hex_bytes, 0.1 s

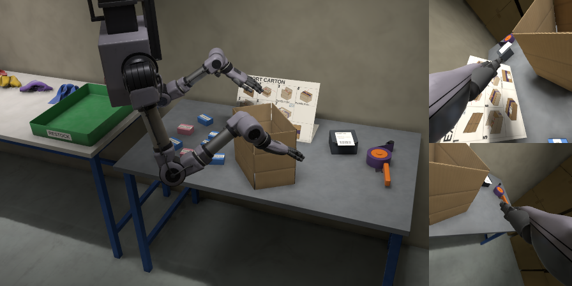R 163 1005 1398, 3 100 -7, 89 0 45, 28, tips 55 104 74, 30 140 101, 5 153 102, -20 144 97, -44 120 88. L 59 1006 2011, 1 100 7, -99 0 13, 29, tips 55 -104 74, 30 -143 97, 5 -153 102, -20 -145 97, -44 -122 85. Base. Camera 2043, -4 54 84, 100 7 0

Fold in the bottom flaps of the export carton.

7F97FC790800800800B5B8008008008008008008008008008008008008067DC8217F9805790800800800B2B800800800800800800800800800800800800800800800800800800
